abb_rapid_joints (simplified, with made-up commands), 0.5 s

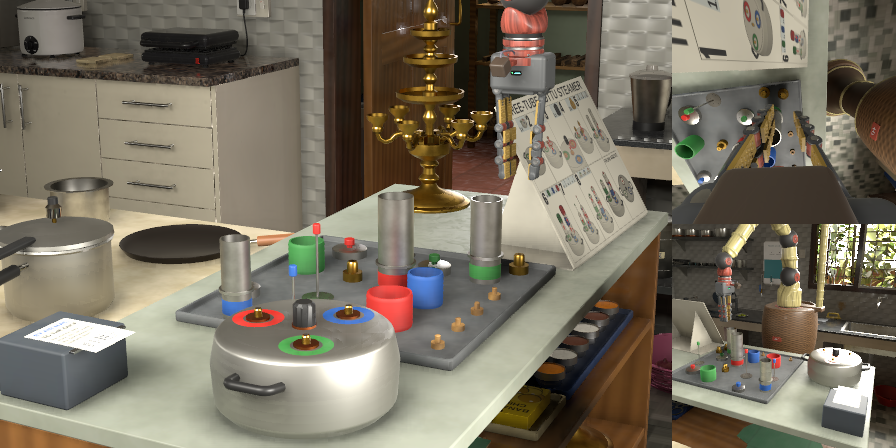R joints 17 7 32 101 1 41 73, 508 -142 188, -1 1 -100, -100 1 1, 32. Torso joints 303. Base. Camera -153 1505 571, 50 -82 -26, -85 -52 -1
MoveAbsJ [16.9,6.9,31.7,101.1,0.6,41.0,73.2], v10, fine, tool0;
g_MoveTo 31.5;
Set_torso [303.5];
Set_base [0.0,0.0,0.0];

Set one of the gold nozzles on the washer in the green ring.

MoveAbsJ [17.3,14.4,37.0,99.0,-0.1,30.0,75.4], v200, fine, tool0;
Set_base [0.0,-0.1,0.0];
